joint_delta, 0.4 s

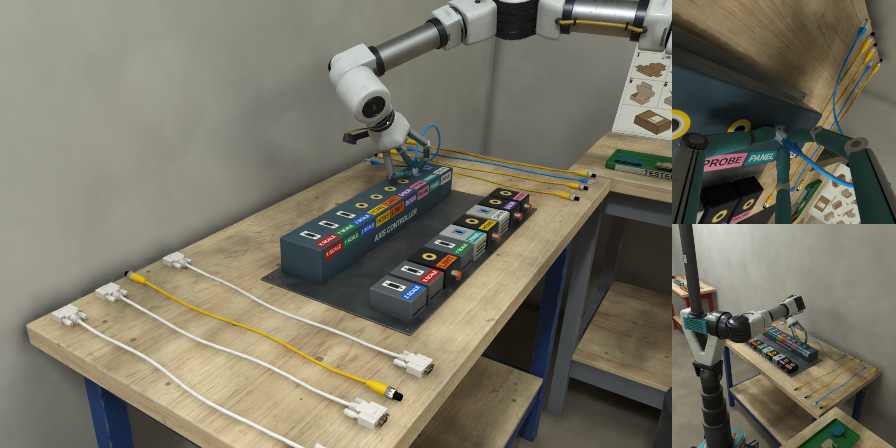R joints 99 24 -120 59 -97 110 -33, 576 -342 97, -31 -67 -67, -31 -60 74, 15, tips 0 -17 200, 10 6 202, -11 5 202. Torso joints 368. Base. Camera 534 947 532, 15 -90 -41, -99 -17 0

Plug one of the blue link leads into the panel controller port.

R497500500499499498502485t500500500i489498497m512498496 B500500500
